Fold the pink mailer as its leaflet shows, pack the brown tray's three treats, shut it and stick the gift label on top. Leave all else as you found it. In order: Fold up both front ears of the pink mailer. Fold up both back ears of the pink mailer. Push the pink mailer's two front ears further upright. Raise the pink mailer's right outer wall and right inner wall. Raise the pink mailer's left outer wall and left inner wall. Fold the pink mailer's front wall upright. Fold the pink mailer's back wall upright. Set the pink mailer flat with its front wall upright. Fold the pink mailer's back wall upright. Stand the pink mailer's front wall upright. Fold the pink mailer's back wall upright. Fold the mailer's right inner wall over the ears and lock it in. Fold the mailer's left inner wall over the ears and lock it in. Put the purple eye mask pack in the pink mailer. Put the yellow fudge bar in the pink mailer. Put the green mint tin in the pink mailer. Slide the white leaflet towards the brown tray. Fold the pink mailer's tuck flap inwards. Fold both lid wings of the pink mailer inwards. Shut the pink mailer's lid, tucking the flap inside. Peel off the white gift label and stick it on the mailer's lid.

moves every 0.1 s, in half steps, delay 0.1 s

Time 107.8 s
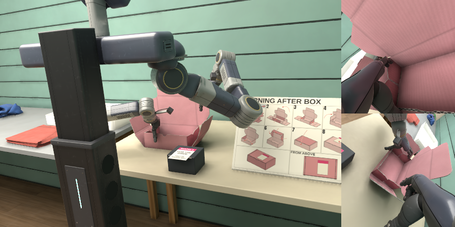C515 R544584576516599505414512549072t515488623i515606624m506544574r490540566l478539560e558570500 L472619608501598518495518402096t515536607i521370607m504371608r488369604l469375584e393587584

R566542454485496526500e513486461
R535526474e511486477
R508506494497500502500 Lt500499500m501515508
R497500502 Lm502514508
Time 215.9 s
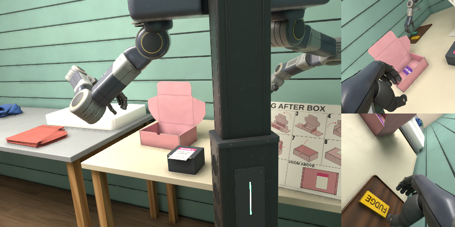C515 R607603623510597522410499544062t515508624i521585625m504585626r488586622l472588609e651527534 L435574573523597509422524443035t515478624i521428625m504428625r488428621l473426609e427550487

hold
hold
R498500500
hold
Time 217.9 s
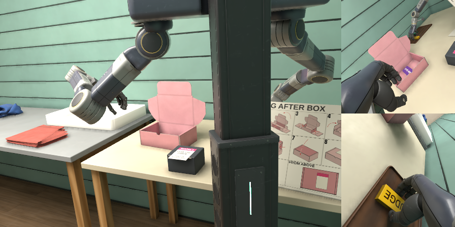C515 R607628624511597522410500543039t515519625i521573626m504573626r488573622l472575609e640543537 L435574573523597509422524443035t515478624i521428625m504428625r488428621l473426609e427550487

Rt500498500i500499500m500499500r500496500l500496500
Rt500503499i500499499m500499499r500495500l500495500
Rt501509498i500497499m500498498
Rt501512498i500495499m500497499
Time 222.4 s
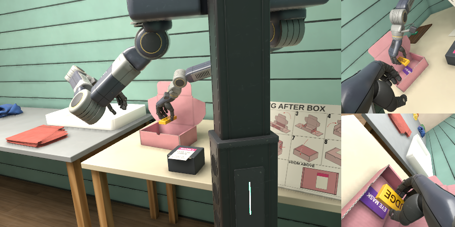C515 R484600610513597520416500554035t515520624i520570626m504570626r488565622l472567610e573529566 L435575573523597509422524443035t515478624i521428625m504428625r488428621l473426609e427550487

hold
hold
hold
hold
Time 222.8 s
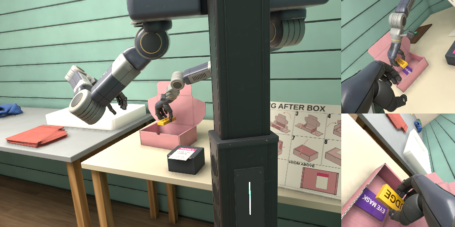C515 R485601611513597521417499556035t515520624i520570626m504570626r488565622l472567610e574529566 L435574573523597509422524443035t515478624i521428625m504428625r488428621l473426609e427550487

hold
R504498500
hold
R504498498
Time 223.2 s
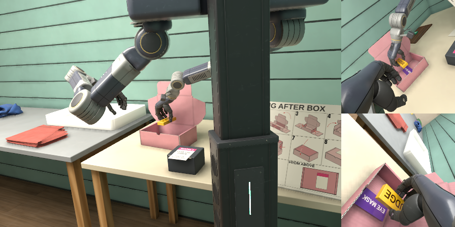C515 R485601611513597521417499556035t515520624i520570626m504570626r488565622l472567610e574529566 L435575573523597509422524443035t515478624i521428625m504428625r488428621l473426609e427550487

hold
hold
R502538498
R502576498
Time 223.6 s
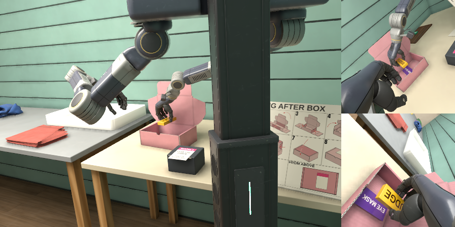C515 R485604611513597521417499556035t515520624i520570626m504570626r488565622l472567610e573531565 L435574573523597509422524443035t515478624i521428625m504428625r488428621l473426609e427550487

R504586498e468536475
R502576498500500500500e466528475
R502558498
R504540498t499508499i500495499m500498500
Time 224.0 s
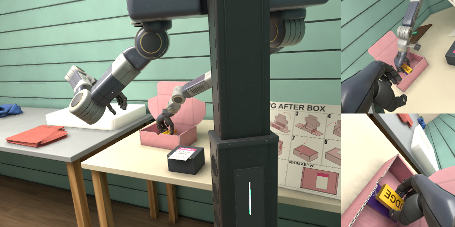C515 R485621611513597520417500556035t515520624i520570626m504570626r488565622l472567610e567538560 L435575573523597509422524443035t515478624i521428625m504428625r488428621l473426609e427550487

R504520498t500503500i500498500m500499500
Rt500499500i500501500m500501500r500501500l500501500
Rt500498500i500502500m500502500r500503500l500503500
Rt500497500i500504500m500504500r500504500l500504500
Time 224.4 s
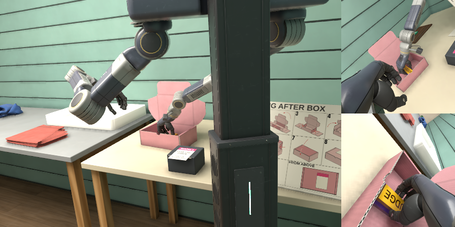C515 R485624611513597520417500556038t515518625i521571626m504571626r488566622l472567610e565539558 L435574573523597509422524443035t515478624i521428625m504428625r488428621l473426609e427550487

Rt500496500i500504500m500504500r500505500l500505500
Rt500493500i500510500m500510500r500514500l500515500
Rt500495500r500511500
Rr500510500
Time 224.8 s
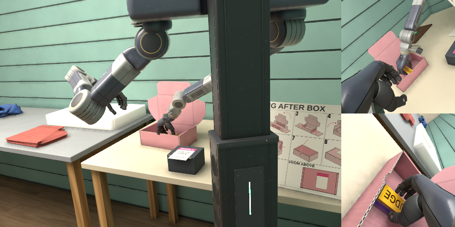C515 R485624611513597520417500556054t514512625i521580626m504581626r488579622l472582610e565539558 L435574573523597509422524443035t515478624i521428625m504428625r488428621l473426609e427550487

Rt501500500
Rm500500499r500502500
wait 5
R502496496
hold
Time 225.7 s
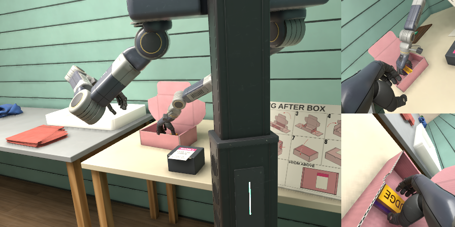C515 R485624611513597520417500556055t515512625i521582626m504582625r488582622l472584610e565539558 L435574573523597509422524443035t515478624i521428625m504428625r488428621l473426609e427550487

hold
hold
R502452498
R506406495t500496500i500504500m500504500r500504500l500504500
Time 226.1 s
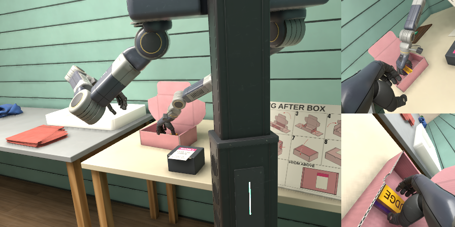C515 R485623610513597520417500556055t515512625i521582626m504582625r488582622l472584610e565539558 L435575573523597509422524443035t515478624i521428625m504428625r488428621l473426609e427550487

R517390488500494500500t500492500i500508500m500508500r500508500l500507499e556452541
R528400473500486500500t500492500e566452536
R546418456502474498500l500504499
R561434442504466498500
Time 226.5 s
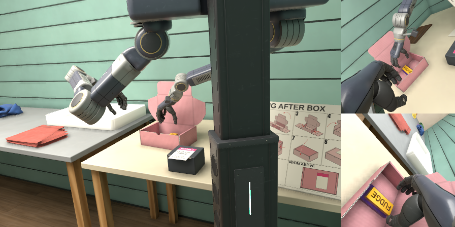C515 R490599605511597523412499547071t515504625i521590626m504589625r488590622l472591609e583529567 L435574573523597509422524443035t515478624i521428625m504428625r488428621l473426609e427550487

R568442435502462498500
R572446435502462498500e597464505
R579448438502462498500e596456499
R585452442502464498500e598452491
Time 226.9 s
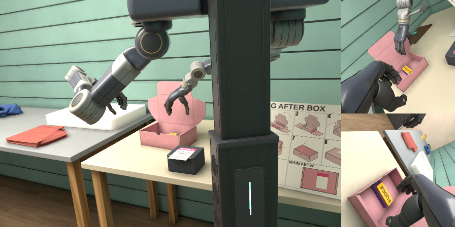C515 R503588594506596528403499524072t515503625i521590626m504590625r488590622l472591608e600524569 L435574573523597509422524443035t515478624i521428625m504428625r488428621l473426609e427550487

R594460453502468498500e601452481
R601470464500474498500e603458468
R608480478500480500500e600462456
R612490490500484500500
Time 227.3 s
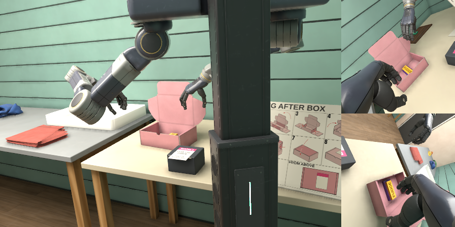C515 R526580585500595530400499500072t515503625i521590626m504590625r488590622l472591608e628513562 L435574573523597509422524443035t515478624i521428625m504428625r488428621l473426609e427550487

R613500501500490500500
R611506510498494500500
R610506516
R608508520500500498500e562508430
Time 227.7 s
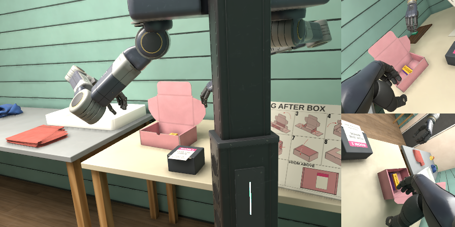C515 R547580586498595530400499495072t515503625i521590626m504590625r488590622l472591608e642510551 L435574573523597509422524443035t515478624i521428625m504428625r488428621l473426609e427550487

R607510526500502498500e550514433
R607510530500504498500e542520434
R604508534502506500500e531524441
R602508539502508500500e522522452
